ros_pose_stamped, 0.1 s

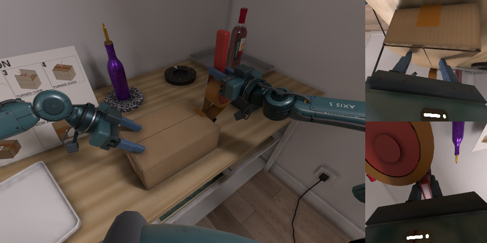R 562 -248 975, 94 34 -1, -34 94 -2, 22. L 454 13 860, 1 -71 -70, 100 1 0, 70. Base. Head -15 44. Camera 108 -22 1235, 70 -19 -69, -26 -97 0
right_pose: {position: {x: 0.5616, y: -0.2477, z: 0.9748}, orientation: {x: -0.130, y: 0.698, z: 0.115, w: 0.694}}
right_gripper: {position: 0.0219}
left_pose: {position: {x: 0.4544, y: 0.0134, z: 0.8597}, orientation: {x: 0.650, y: 0.656, z: -0.271, w: 0.273}}
left_gripper: {position: 0.0696}
base: {forward: 0.0000, left: 0.0000, turn_left: 0.000}
head: {pan: -0.262, tilt: 0.767}

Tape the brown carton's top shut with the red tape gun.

right_pose: {position: {x: 0.5575, y: -0.2362, z: 0.9758}, orientation: {x: -0.134, y: 0.697, z: 0.111, w: 0.696}}
right_gripper: {position: 0.0000}
left_pose: {position: {x: 0.4550, y: 0.0137, z: 0.8516}, orientation: {x: 0.652, y: 0.657, z: -0.267, w: 0.268}}
left_gripper: {position: 0.0698}
